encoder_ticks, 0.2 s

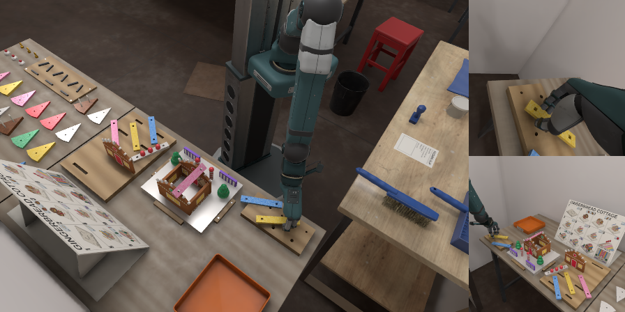R joints 35 42 116 -15 0, 510 -303 46, 1 -1 -100, 81 -58 2, 18, tips 15 29 125, 21 60 126, 4 62 125. Torso joints 632. Base. Camera 766 -730 941, -49 37 -79, 53 85 7
2452,2521,3362,1878,2050,18,15,29,125,21,60,126,4,62,125,632,0,0,2048

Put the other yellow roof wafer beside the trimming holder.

2451,2537,3358,1864,2051,3,17,38,122,20,53,123,4,60,124,632,0,0,2048
